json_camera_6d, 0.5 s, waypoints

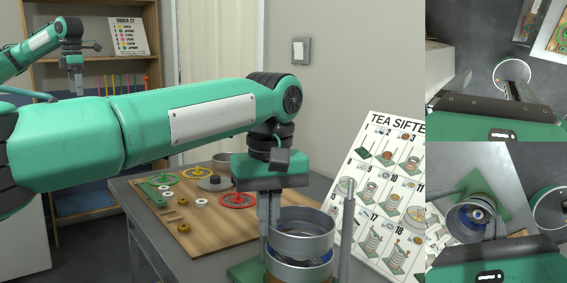R 88 136 572, 2 96 27, -99 7 -15, 3. L -472 -177 1242, 2 96 26, 51 22 -83, 110. Base. Camera 419, -2 -97 -26
{"right": {"position": [0.088, 0.136, 0.572], "rotation": [0.165, 0.258, -0.952, -0.986, 0.067, -0.153], "gripper": 0.003}, "left": {"position": [-0.472, -0.177, 1.242], "rotation": [0.860, -0.148, 0.489, 0.511, 0.217, -0.832], "gripper": 0.110}, "base": [0.000, 0.000, 0.000]}

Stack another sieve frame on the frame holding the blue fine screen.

{"right": {"position": [0.089, 0.156, 0.578], "rotation": [0.165, 0.258, -0.952, -0.986, 0.070, -0.152], "gripper": 0.000}, "left": {"position": [-0.472, -0.177, 1.241], "rotation": [0.859, -0.149, 0.489, 0.511, 0.217, -0.832], "gripper": 0.110}, "base": [0.000, 0.000, 0.000]}
